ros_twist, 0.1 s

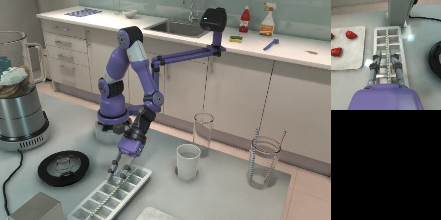R 346 -39 85, 58 -57 -58, -71 -70 -2, 22. Camera 964 -86 649, -83 25 -49, 28 96 2

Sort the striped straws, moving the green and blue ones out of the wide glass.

twist: {linear: {x: 0.001, y: -0.004, z: -0.002}, angular: {x: -0.04, y: 0.02, z: 0.02}}
gripper: {position: 0.022}
